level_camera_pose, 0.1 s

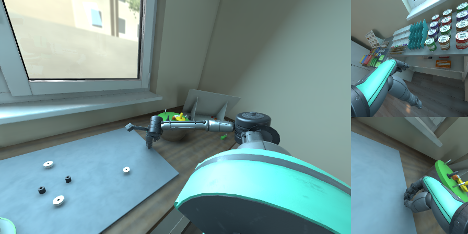R -61 451 537, 1 100 4, -16 -4 99, 6, tips 15 35 124, 25 56 126, 6 56 125, -9 40 63, -21 40 57. L -476 266 -306, 0 100 0, 100 0 -2, 96, tips 15 12 123, 21 -106 124, 4 -106 125, -13 -107 122, -28 -104 102. Base. Head -59 20. Camera 478, 8 44 90, 98 -17 0
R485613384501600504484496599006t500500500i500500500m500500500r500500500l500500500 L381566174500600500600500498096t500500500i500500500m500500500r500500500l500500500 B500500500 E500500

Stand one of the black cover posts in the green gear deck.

R485610384501600504484496599000t501510497i498494498m500496498r500500498l500501499 E501500
